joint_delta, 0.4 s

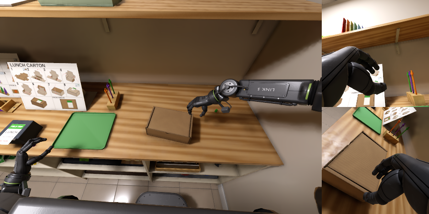R joints 104 47 -128 98 -49 34 128, 497 -153 150, -5 1 -100, 26 97 0, 40, tips 13 13 104, 18 66 105, 3 66 105, -11 66 102, -23 68 92. L joints -41 27 40 88 -8 58 83, 304 499 145, 88 -41 -25, -40 -34 -85, 30, tips 13 -18 105, 17 -61 105, 3 -61 105, -10 -61 102, -23 -63 92. Torso joints 846. Base. Head 3 50. Camera 129 5 632, 64 3 -77, 5 -100 0

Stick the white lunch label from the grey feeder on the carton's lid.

R500500500500500500500501t500500500i501500500m501501500r500500500l500500500 L494535584416447501420501t500500500i500500500m500500500r500500500l500500500 B500500500
